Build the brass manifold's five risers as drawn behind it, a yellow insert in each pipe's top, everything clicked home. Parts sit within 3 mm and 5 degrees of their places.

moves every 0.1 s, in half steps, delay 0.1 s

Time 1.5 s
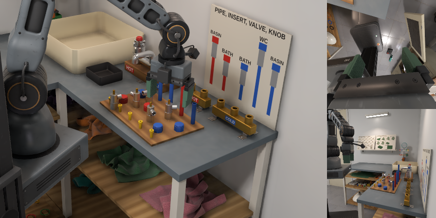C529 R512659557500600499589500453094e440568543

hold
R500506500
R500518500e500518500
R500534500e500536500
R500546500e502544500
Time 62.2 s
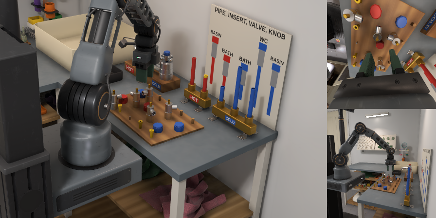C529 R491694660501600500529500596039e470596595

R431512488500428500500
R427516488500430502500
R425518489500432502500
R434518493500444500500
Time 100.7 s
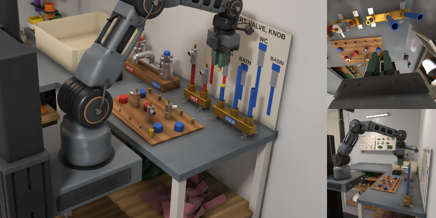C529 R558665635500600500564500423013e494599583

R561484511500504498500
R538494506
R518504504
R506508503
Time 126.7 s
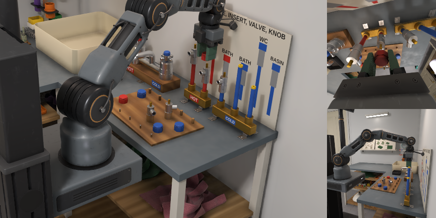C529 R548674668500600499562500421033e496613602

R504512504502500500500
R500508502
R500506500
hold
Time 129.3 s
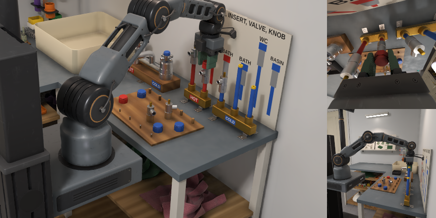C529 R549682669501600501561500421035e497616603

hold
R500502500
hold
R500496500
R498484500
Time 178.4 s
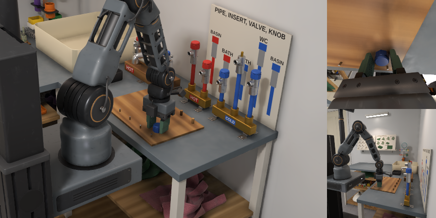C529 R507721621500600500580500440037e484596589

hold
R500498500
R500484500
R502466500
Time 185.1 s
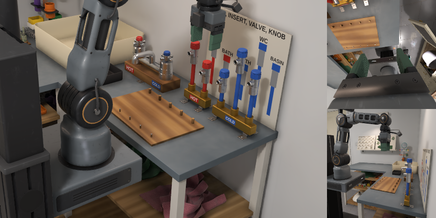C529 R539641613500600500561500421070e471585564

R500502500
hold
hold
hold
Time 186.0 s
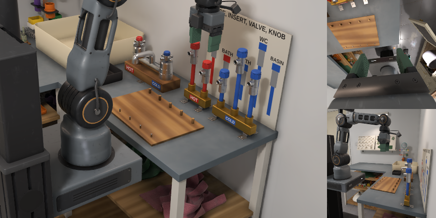C529 R539642613500600500561500421070e471585563

done
